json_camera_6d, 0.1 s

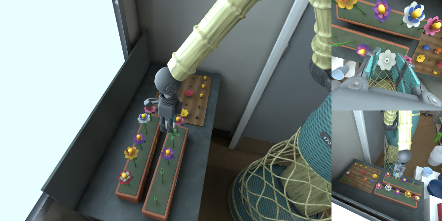R 11 52 800, 0 62 78, 27 -75 60, 42. Base. Camera 912, -2 -63 -78
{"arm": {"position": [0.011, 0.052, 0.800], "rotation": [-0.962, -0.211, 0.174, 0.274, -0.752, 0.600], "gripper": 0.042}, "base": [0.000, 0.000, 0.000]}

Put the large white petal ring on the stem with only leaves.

{"arm": {"position": [0.015, 0.053, 0.801], "rotation": [-0.962, -0.211, 0.175, 0.274, -0.752, 0.600], "gripper": 0.038}, "base": [0.000, 0.000, 0.000]}
